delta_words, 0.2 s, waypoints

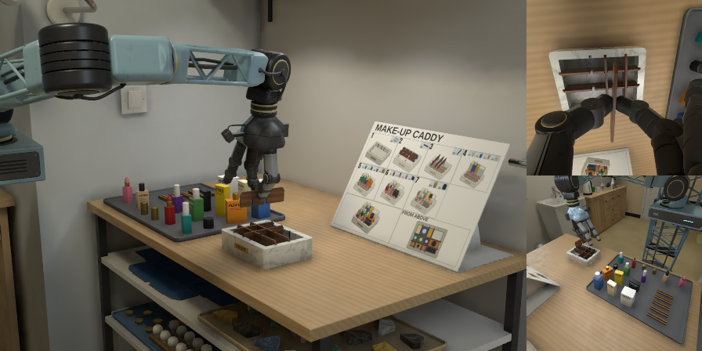R -12 390 1556, -6 99 11, -50 -12 86, 0, tips 0 -12 175, 30 101 174, 0 9 177, -30 95 176. Camera 544, 0 22 97, 100 1 0

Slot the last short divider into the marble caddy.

R right 15 down 26 near 23 ccw 4 tipright 1t500511495i500506497m500483491r500500500
